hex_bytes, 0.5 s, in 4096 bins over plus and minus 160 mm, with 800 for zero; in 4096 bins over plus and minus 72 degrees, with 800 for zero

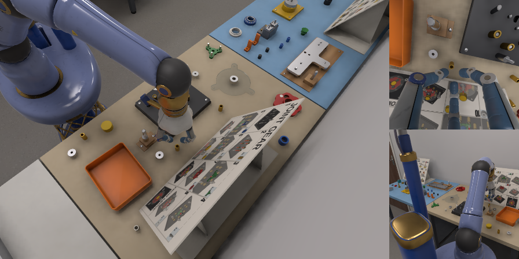R -35 584 293, -1 100 1, 87 0 50, 24, tips 0 -21 146, 17 10 146, -17 10 147. Base. Camera 1517, 3 88 47, 100 -3 0

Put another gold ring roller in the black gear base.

7C37C08A6800806800D52800800800800800800800800800800800800
